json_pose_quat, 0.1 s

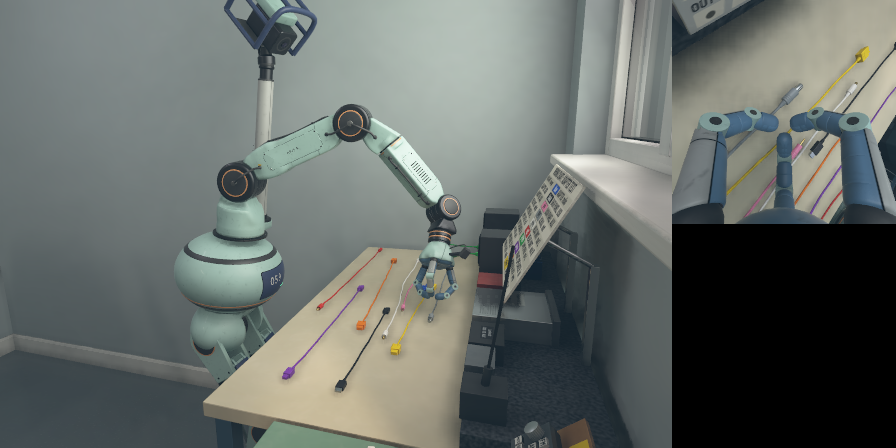R 553 -69 42, -4 -57 -82, -90 -35 28, 15, tips 0 -15 133, 14 8 132, -13 8 132. Base. Camera 692 -1206 487, -32 92 -21, 95 32 -3
{"arm": {"position": [0.553, -0.069, 0.042], "rotation": [0.262, 0.808, -0.509, 0.143], "gripper": 0.015, "thumb": [0.000, -0.015, 0.133], "index": [0.014, 0.008, 0.132], "middle": [-0.013, 0.008, 0.132]}, "base": [0.000, 0.000, 0.000]}

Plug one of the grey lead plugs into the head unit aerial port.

{"arm": {"position": [0.555, -0.078, 0.034], "thumb": [0.000, -0.016, 0.133], "index": [0.014, 0.008, 0.133], "middle": [-0.013, 0.008, 0.133]}}
